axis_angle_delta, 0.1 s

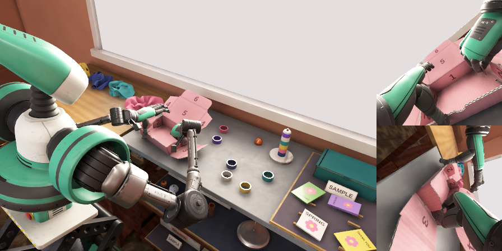R 560 -85 828, 48 0 -88, 3 100 2, 0, tips 16 45 123, 16 57 126, 7 45 63, -11 43 56, -22 42 51. L 540 57 870, 48 -8 -88, -87 13 -48, 96, tips 15 37 105, 21 -130 107, 4 -131 108, -12 -130 105, -31 -125 83. Base. Camera -201 -716 1590, 65 52 -56, 63 -78 0

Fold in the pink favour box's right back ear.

right position: 0.2 -0.2 -1.4; rotation: -0.54 0.84 -0.01 1.4; thumb: 0.3 2.4 -1.2; index: 0.6 -2.9 -1.4; middle: 0.0 0.0 0.0; ring: 0.0 -0.1 0.0; little: 0.0 0.0 0.0
left position: 0.9 -0.2 -0.8; rotation: 0.11 0.99 0.00 5.7; thumb: 0.1 -0.1 0.1; index: 0.0 0.1 -0.1; middle: 0.0 0.0 0.0; ring: 0.0 0.0 0.0; little: 0.0 0.0 0.0
base: 0.0 0.0 0.0
